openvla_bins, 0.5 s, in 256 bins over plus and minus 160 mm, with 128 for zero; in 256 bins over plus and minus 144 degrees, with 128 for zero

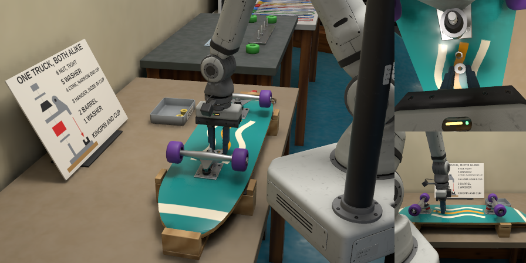R 57 43 1277, 3 90 43, -96 -10 26, 24. Base. Camera 1489, -3 -90 -43

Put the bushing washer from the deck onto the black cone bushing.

126 105 110 128 128 128 42 128 128 128
